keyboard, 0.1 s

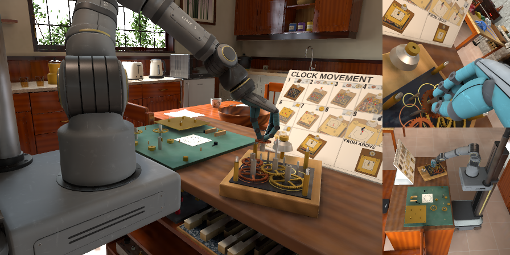R 187 202 688, 5 100 1, 98 -5 -21, 4, tips 12 30 105, 21 48 106, 6 47 105. Base. Camera 323, 0 26 97, 100 -1 0

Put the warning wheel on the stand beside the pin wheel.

> f2 x4
